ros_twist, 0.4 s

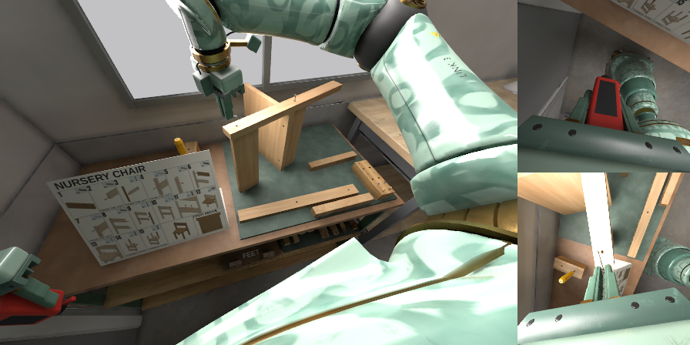R 510 -140 391, 16 -12 -98, -95 -27 -12, 6. L 318 323 237, -29 0 -96, -1 -100 0, 42. Base. Head -27 50. Camera 125 -34 627, 57 -29 -77, -45 -89 0

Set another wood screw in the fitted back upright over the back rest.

right_twist: {linear: {x: 0.006, y: -0.033, z: 0.026}, angular: {x: 0.96, y: 0.19, z: -0.40}}
right_gripper: {position: 0.004}
left_twist: {linear: {x: 0.000, y: 0.000, z: 0.000}, angular: {x: 0.00, y: 0.00, z: 0.00}}
left_gripper: {position: 0.032}
cmd_vel: {linear: {x: 0.000, y: 0.000}, angular: {z: 0.000}}
head: {pan: 0.00, tilt: 0.00}
